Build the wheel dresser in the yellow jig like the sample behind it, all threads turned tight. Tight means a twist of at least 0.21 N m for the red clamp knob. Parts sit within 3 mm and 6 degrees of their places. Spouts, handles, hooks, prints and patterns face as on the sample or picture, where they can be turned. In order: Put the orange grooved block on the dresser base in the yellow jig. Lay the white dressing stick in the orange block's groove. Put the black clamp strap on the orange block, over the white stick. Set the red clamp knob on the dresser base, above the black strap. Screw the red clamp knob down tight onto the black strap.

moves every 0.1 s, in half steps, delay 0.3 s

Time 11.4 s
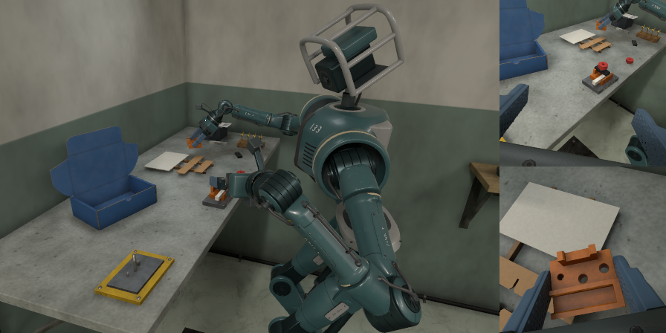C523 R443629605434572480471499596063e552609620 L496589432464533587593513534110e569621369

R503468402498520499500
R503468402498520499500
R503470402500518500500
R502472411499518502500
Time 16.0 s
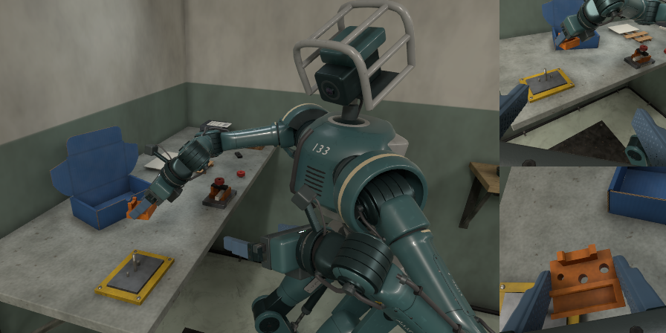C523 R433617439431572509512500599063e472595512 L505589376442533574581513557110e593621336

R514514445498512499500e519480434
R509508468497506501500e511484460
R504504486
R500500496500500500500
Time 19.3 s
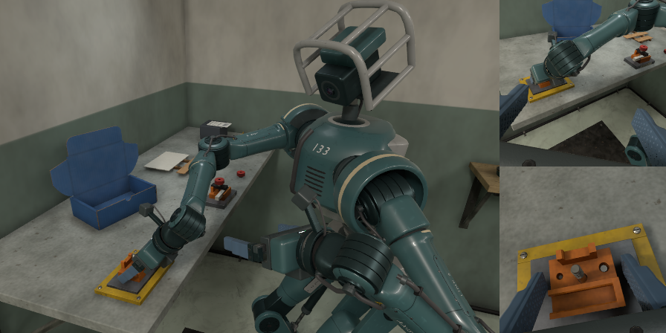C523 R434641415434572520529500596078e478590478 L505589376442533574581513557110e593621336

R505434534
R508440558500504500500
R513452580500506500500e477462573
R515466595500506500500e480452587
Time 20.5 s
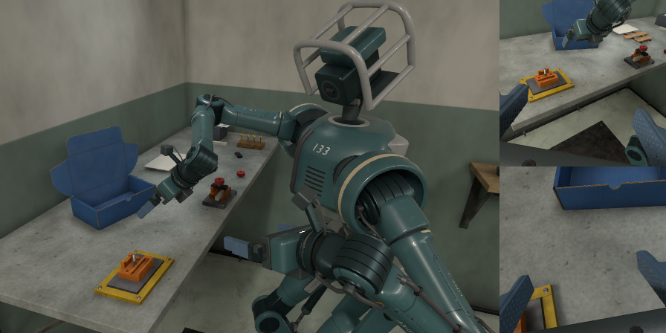C523 R440619456436573526539500592109e472568516 L505589376442533574581513557110e593621336

R513508613501514498500
R513510613500516500500
R514510611502516501500e547504587
R513510610502516501500
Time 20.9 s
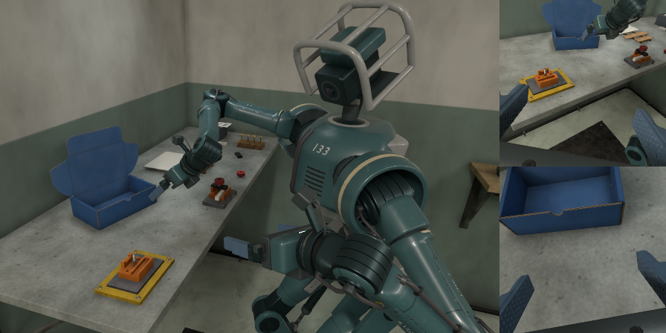C523 R442621480439572533547500588109e476568536 L505589376442533574581513557110e593621336

R513508610502518501500
R513508613502520501500
R513506613502520501500
R513506610502520501500
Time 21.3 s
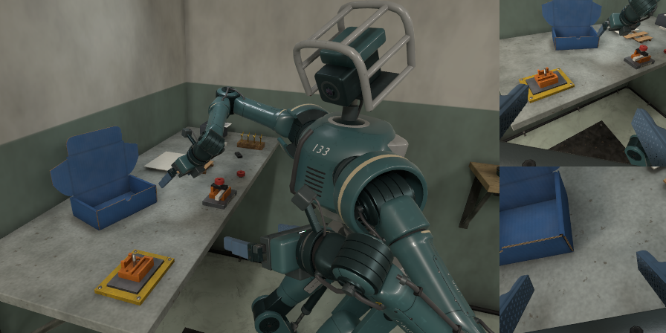C523 R445623504443572539557500582109e486570556 L505589376442533574581513557110e592622336

R513504610502520501500e575516557
R513504613503522499500e576516551
R513502613503522502500e576520544
R514502611503524502500e574528540
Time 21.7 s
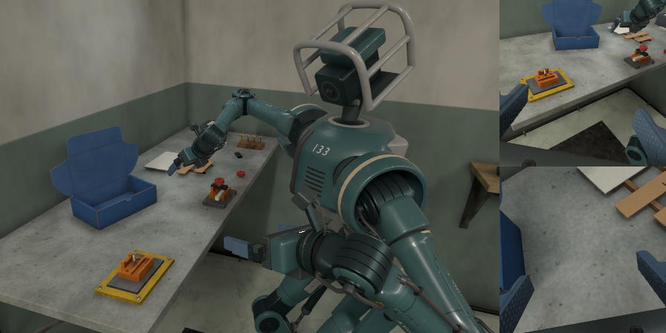C523 R447624528448571547568501573109e501575572 L505589376442533574581513557110e592622336

R516498612503524502500e571526531
R516500612503526502500
R516500612503526502500
R516500612503526502500
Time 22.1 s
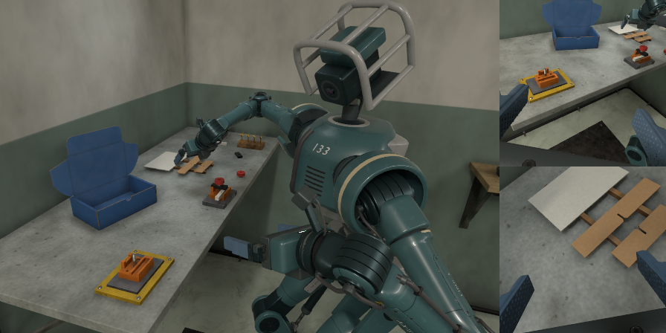C523 R450625552456570556579500561109e517579582 L505589376442533574581513557110e593621336

R517500611504526500500
R517500611504528500500
R519502612503530502500
R520504610503530502500e523510501
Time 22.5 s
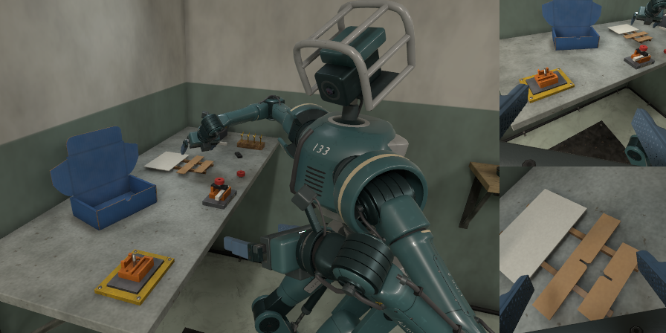C523 R453625576467569565589500545109e531583587 L505589376442533574581513557110e593621336

R521506608504530500500e512508500
R521506608504530500500e504504500
R521508608504532500500e497500498
R521510608504532500500
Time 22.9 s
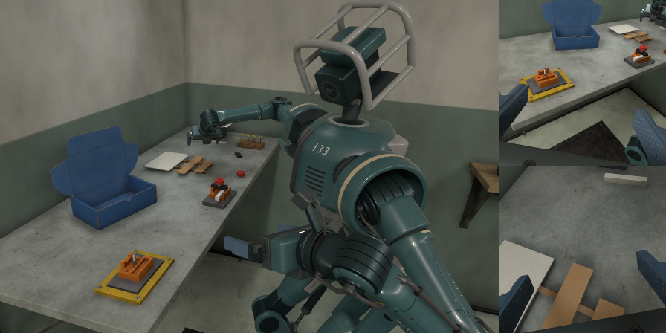C523 R457625600482567572597500524109e537585588 L505589376442533574581513557110e593621336

R521508608507534500500
R521510601507532500500
R518510590504528500500
R515508569503524499500
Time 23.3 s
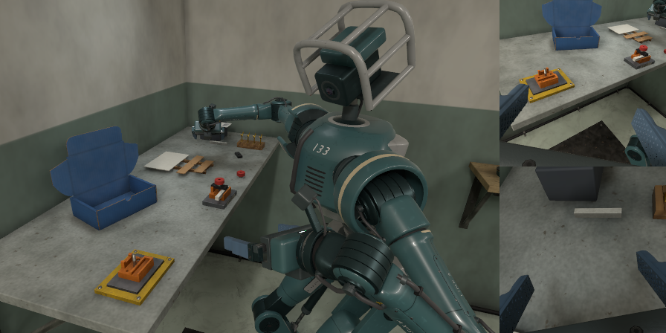C523 R461627624499565576600500501109e536585588 L505589376442533574581513557110e593621336

R508504543503516499500
R500502522
R499502509502502501500
hold
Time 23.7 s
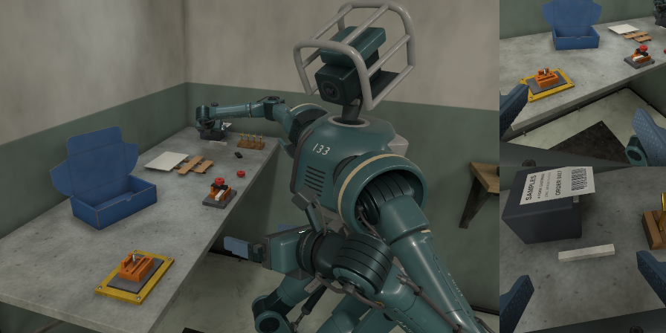C523 R465629644517562576598500479109e529583586 L505589376442533574581513557110e593621336

hold
hold
R501506506
R504512512
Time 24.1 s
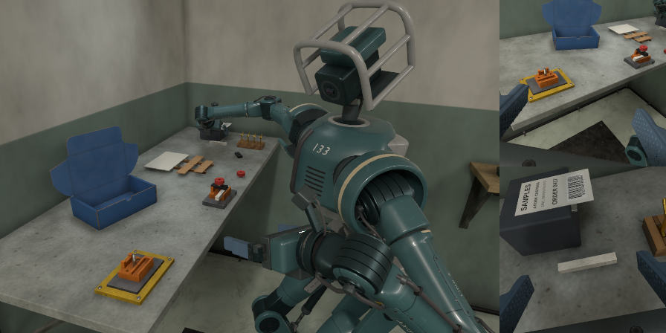C523 R466630647519562576597500476109e527583586 L505589376442533574581513557110e593621336

R508524524
R509536534500502500500
R510540537
R508536531
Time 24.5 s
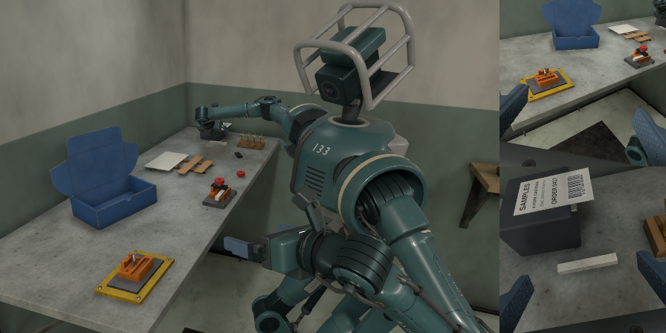C523 R466631648519561577597500476109e527583586 L505589376442533574581513557110e593621336

R508532524
R504528517
R504520509
R501512506
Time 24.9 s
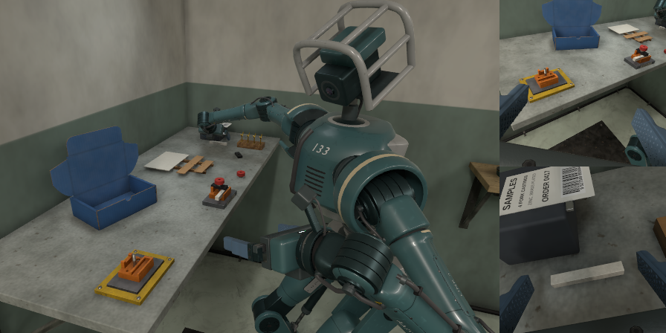C523 R468639655520561576597500475109e523583585 L505589376442533574581513557110e593621336

hold
hold
hold
R500500500500500500467
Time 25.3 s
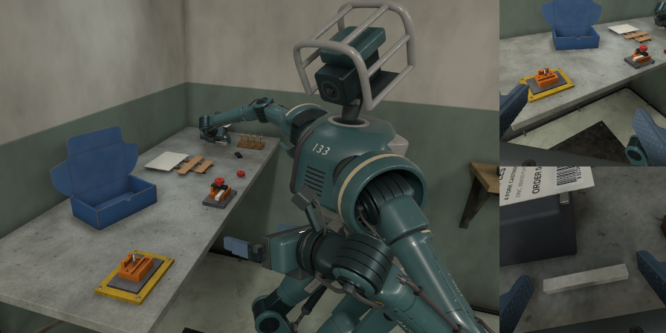C523 R469643658520561576597500475109e521584584 L505589376442533574581513557110e593621336

hold
hold
hold
hold
hold
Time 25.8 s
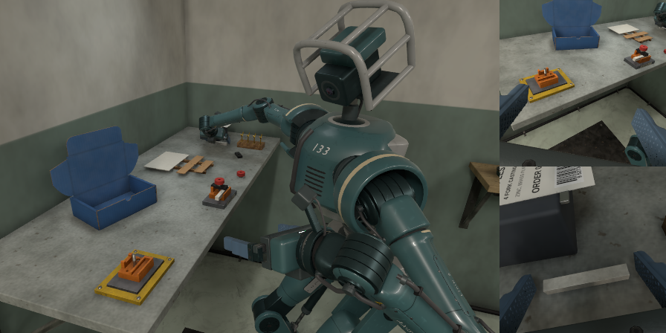C523 R468644658520561576597500475100e521584584 L505589376442533574581513557110e593621336

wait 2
R501492498
R500484496
R499474480498496499500
R493470460498490499500
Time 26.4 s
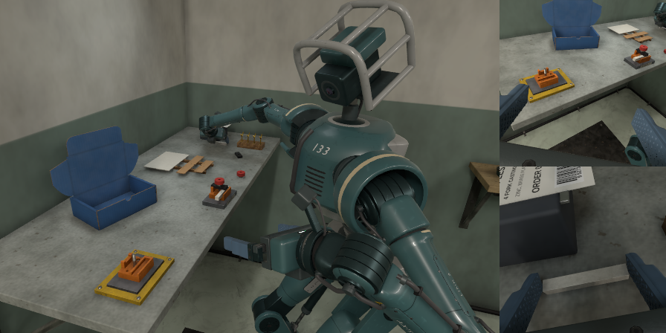C523 R468644658520561576597500475088e521584584 L505589376442533574581513557110e593621336

R489472436500486500500
R487478416502482501500
R484484402500478500500
R482488394500476500500
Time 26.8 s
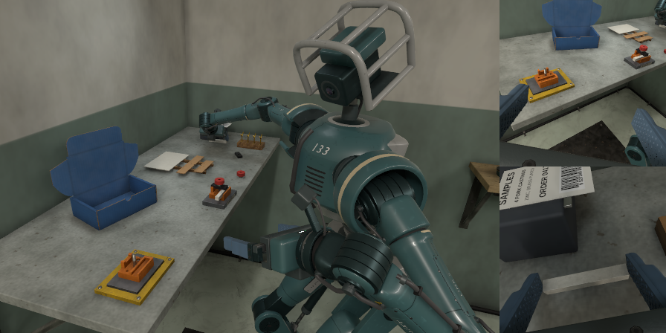C523 R468639653517562577598500479088e526583586 L505589376442533574581513557110e593621336

R482490391500476500500e528508501
R482492391498476499500e519510500
R483492392498476499500
R482492391498476499500
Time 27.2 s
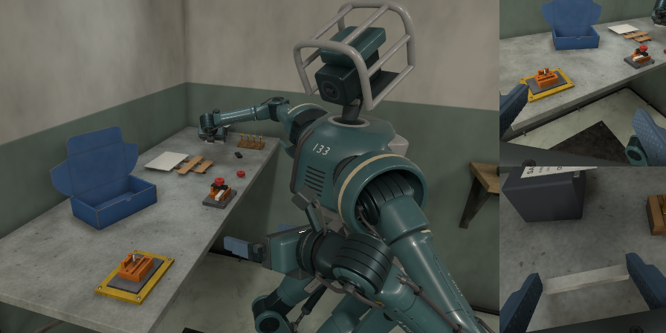C523 R465635633504561579600500494088e536584588 L505589376442533574581513557110e593621336

R483492389501474498500
R481492388500474500500
R483492389498476499500
R482492391498476499500
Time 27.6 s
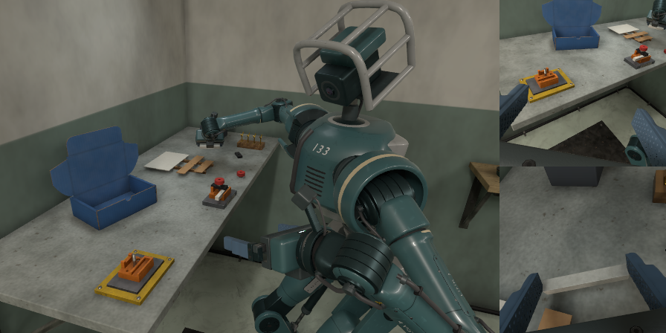C523 R462632610490562578599500512088e538585588 L505589376442533574581513557110e593621336

R480492390500476500500
R483492389500476500500
R483492389498474499500
R483490389498474499500e433484479 Le500498500
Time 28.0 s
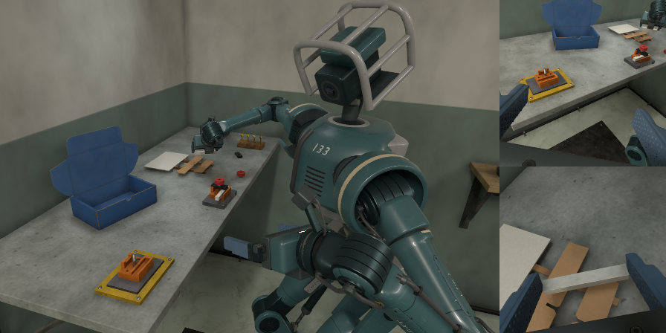C523 R458630586476561575595500531088e533584587 L505589376442533574581513557110e593621336

R483490389500476500500e426478471
R483488389500476500500
R483492389499476497500
R483490389498476499500
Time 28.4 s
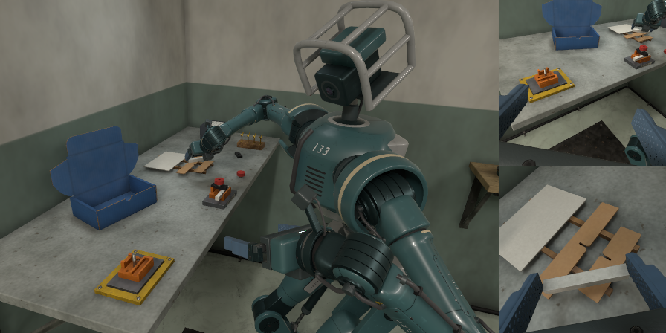C523 R455628563462562569588500548088e520582584 L505589376442533574581513557110e593621336

R484490388500474500500e422480443
R484490388500474500500e423478434
R484490388500474500500e428466428
R484490388498476499500e433452419
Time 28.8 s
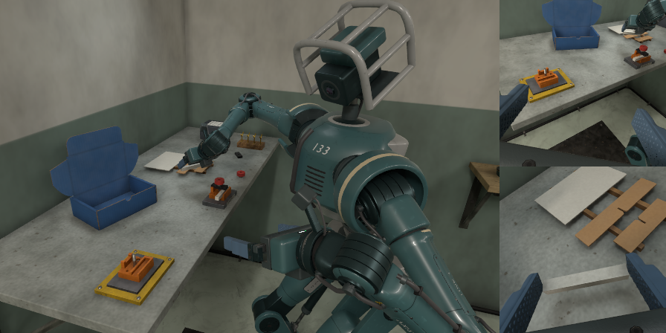C523 R452626539451562561578500563088e503578574 L505589376442533574581513557110e593621336

R483490389498476499500e442452416
R484490388500476500500e450452411
R484490388499474502500e459464412
R486488389499474502500e466478416
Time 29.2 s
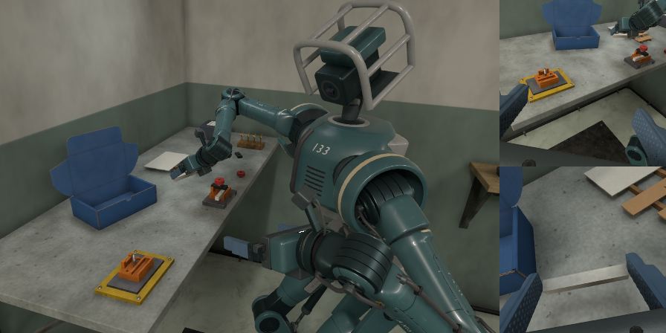C523 R449623514440561551565499576088e488570559 L505589376442533574581513557110e593621336

R486488389498474499500e471488422
R485490386498474499500e475494420
R485490386500474500500e480496421
R487490387500476500500e484496425
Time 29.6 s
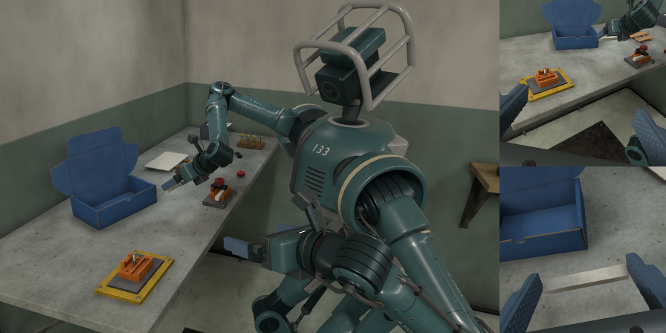C523 R446621490431561540550500587088e478563539 L505589376442533574581513557110e593621336

R487490387500476500500e488496426
R487488387499474502500e493498429
R487488387499474502500e498498430
R487488390500474500500e501500432
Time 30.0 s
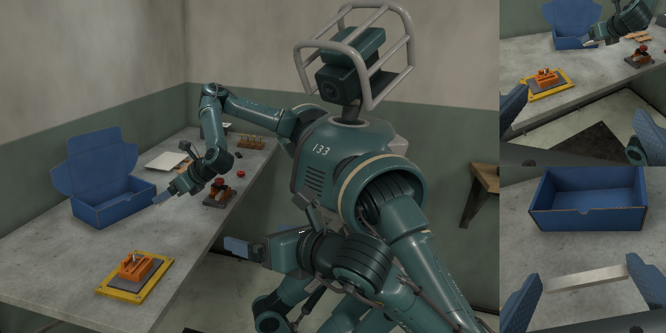C523 R443619466426562526533499594088e474562522 L505589376442533574581513557110e593621336

R488490400500476500500e503502440
R489492413497480501500e505504448
R492494438497486501500
R495496463500492500500
